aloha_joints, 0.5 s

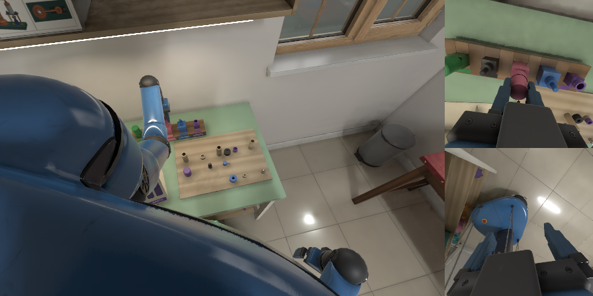R joints 7 -33 136 0 -103 -2, 229 -236 131, 0 0 -100, -8 -100 0, 94. L joints 44 33 63 0 -96 -2, 471 598 137, 0 0 -100, 67 -74 0, 32. Torso joints 732. Base. Head 30 59. Camera 87 32 891, 44 26 -86, 50 -87 0
[0.775, 0.578, 1.100, 0.000, -1.682, -0.042, 0.34, 0.127, -0.577, 2.368, -0.003, -1.792, -0.043, 1.00, 0.732, 0.000, 0.000, 0.000, 0.525, 1.036]

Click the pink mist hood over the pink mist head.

[0.775, 0.572, 1.112, 0.000, -1.689, -0.042, 0.45, 0.127, -0.577, 2.369, -0.004, -1.793, -0.043, 1.00, 0.731, 0.000, 0.000, 0.000, 0.524, 1.036]
